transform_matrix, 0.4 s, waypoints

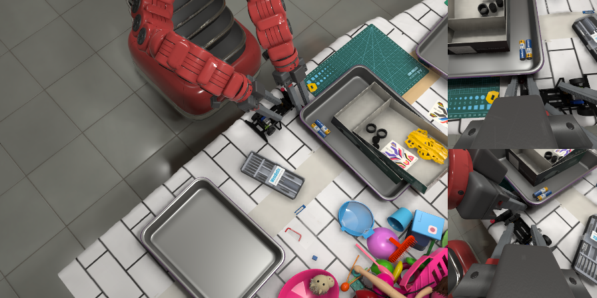R 649 -215 779, 47 49 -73, 73 -68 1, 37. L 690 -151 765, 61 -3 -79, -1 -100 3, 19. Camera 966 -678 1861, -28 24 -93, 68 73 -2
right matrix: 0.493 0.734 0.467 0.649 0.542 -0.679 0.495 -0.215 0.680 0.009 -0.733 0.779; gripper: 0.037
left matrix: 0.793 -0.007 0.609 0.690 0.013 -0.999 -0.030 -0.151 0.609 0.032 -0.793 0.765; gripper: 0.019

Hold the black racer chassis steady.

right matrix: 0.505 0.734 0.454 0.648 0.549 -0.679 0.487 -0.216 0.666 0.003 -0.746 0.783; gripper: 0.038
left matrix: 0.797 -0.014 0.603 0.683 0.007 -0.999 -0.032 -0.150 0.604 0.030 -0.797 0.777
